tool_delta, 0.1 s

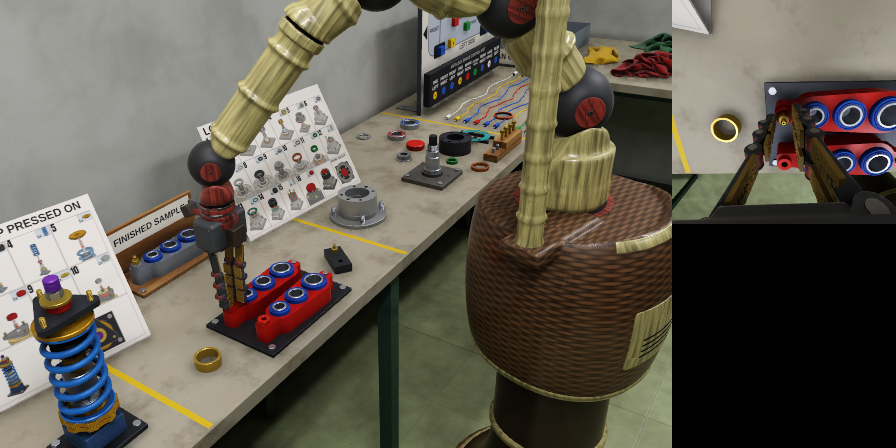R -239 722 1054, -1 100 0, 55 0 83, 23. Base. Camera 799, -2 48 88, 100 5 0

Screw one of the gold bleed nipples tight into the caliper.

R500500499500500500485 B500500500
